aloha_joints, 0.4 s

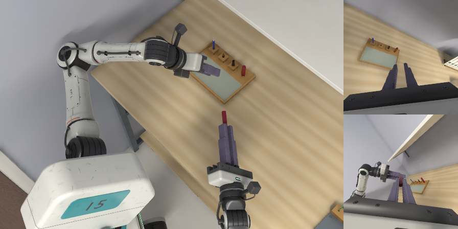R joints 119 18 -122 112 -59 -29 -144, 441 187 254, 25 97 0, 69 -18 -71, 12. L joints 135 87 -108 119 82 -81 85, 479 415 196, 63 4 -78, 62 -63 47, 23. Torso joints 213. Camera 229 -317 1404, 6 46 -89, 96 -28 -8
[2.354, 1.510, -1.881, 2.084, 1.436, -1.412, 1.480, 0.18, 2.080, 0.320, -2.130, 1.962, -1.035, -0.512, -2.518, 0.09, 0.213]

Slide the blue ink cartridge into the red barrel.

[2.224, 1.601, -1.903, 1.953, 1.226, -1.307, 0.998, 0.18, 2.080, 0.320, -2.130, 1.962, -1.035, -0.512, -2.518, 0.00, 0.213]
